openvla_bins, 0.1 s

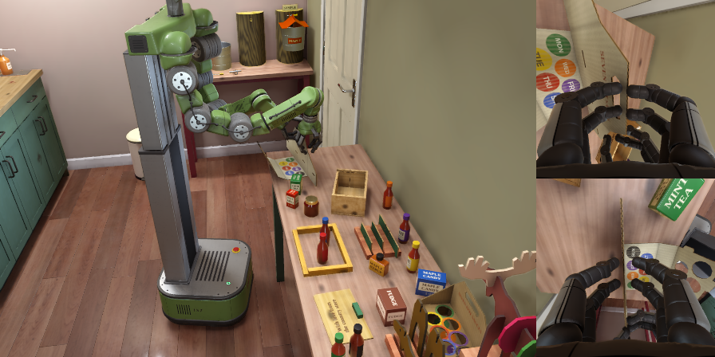R 171 -129 1953, -1 76 65, -96 18 -22, 16, tips 18 -16 147, 18 17 147, -18 16 147, -18 -16 147. L 144 -206 2040, 71 49 51, 66 -72 -21, 4, tips 18 8 125, 18 -12 133, -18 -12 133, -18 9 126. Base. Camera 1879, -4 -85 -52

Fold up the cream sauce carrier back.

126 124 137 128 128 128 15 128 130 128 128 127 128 128 126 128 128 130 128 128 128 128 128 128 128 0 128 128 128 128 128 128 128 128 128 128 128 128 128 128 128
